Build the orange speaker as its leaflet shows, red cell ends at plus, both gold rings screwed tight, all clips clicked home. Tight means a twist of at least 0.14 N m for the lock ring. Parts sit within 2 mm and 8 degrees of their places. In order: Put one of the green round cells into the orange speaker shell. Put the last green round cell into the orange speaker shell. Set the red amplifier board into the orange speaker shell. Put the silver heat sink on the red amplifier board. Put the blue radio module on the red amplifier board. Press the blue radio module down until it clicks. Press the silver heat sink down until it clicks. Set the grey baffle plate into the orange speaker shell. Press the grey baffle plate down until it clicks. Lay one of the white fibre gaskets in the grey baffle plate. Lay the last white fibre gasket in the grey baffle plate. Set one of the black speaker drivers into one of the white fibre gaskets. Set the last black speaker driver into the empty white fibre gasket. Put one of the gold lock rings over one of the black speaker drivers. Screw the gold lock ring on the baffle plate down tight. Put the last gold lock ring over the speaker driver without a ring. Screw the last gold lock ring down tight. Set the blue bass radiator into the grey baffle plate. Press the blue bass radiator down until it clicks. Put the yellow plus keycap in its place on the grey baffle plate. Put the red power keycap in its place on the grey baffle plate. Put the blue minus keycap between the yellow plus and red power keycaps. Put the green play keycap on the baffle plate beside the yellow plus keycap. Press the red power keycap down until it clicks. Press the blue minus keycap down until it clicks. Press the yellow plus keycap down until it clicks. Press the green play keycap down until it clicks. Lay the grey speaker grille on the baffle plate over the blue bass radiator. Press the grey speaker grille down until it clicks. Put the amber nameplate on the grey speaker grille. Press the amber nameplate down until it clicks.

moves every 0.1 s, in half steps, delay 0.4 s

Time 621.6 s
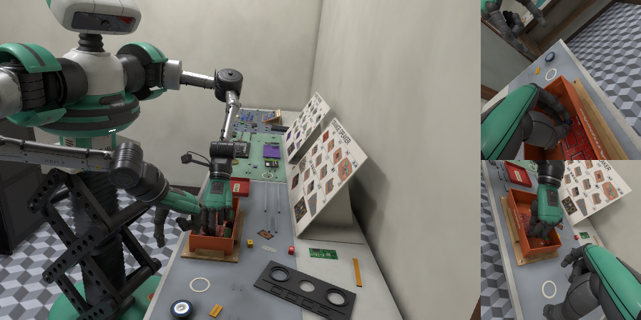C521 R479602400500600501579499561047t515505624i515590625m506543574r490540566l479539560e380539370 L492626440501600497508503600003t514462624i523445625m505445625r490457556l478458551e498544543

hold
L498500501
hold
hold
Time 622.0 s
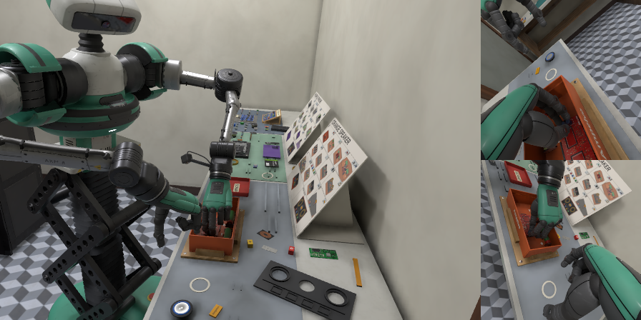C521 R479602400500600501579499561047t515505624i515590625m506543574r490540566l479539560e380539370 L492626440501600497508503600003t514462624i523445625m505445625r490457556l478458551e498544543

hold
hold
Lt501490497i499505499m500505498
Lt500499500i500500501m500501500
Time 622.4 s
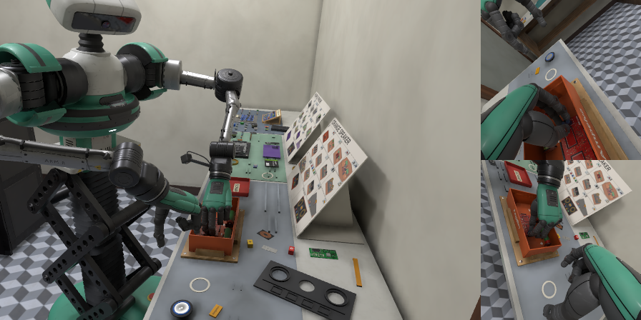C521 R479602400500600501579499561047t515505624i515590625m506543574r490540566l479539560e380539370 L492626441501600497508503600003t515462624i523445625m505445625r490457556l478458551e498544543

Lt500501500i500499500m500499500
L500500500t500501499i500498499m500498499
Lt500502500i500498499m500497500
Lt500502500i500497500m500497500
Lt501505500i500495500m500494500r500501502l500501501
Lt501503500m501493500r500502506l501502505
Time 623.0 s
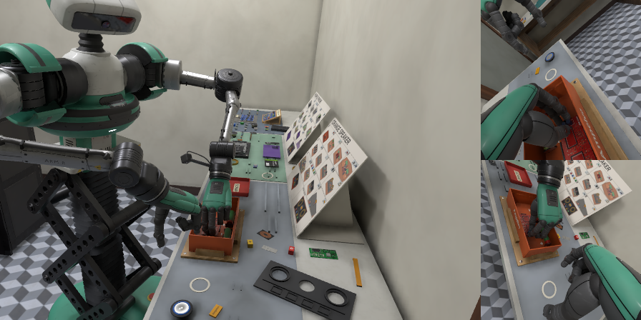C521 R479602400500600501579499561047t515505624i515590625m506543574r490540566l479539560e380539370 L491626441501600497508503600005t514464625i524444626m505444626r490457556l478458551e498544543

Lm501495500r500501505l500501504
Lm501499500r500501503l500501503
L500490500m500501500r500500502l500500502
L500474500r500500502
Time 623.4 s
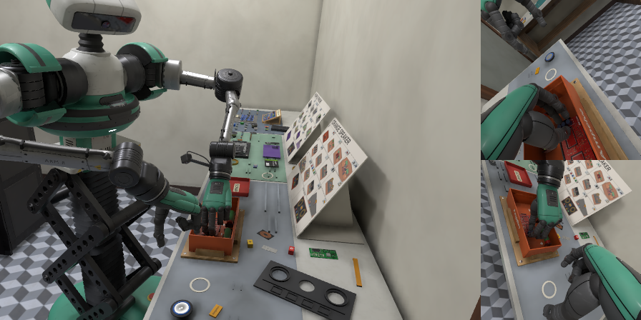C521 R479602400500600501579499561047t515505624i515590625m506543574r490540566l479539560e380539370 L491626441501600497508503600011t514467625i524441625m505441625r490457556l478459551e498544543

L500452500m500501500r500500502l501500502
L500436500r500500502
L498432499r500500502l500500502
L500438500r500500502l500500502e500466506
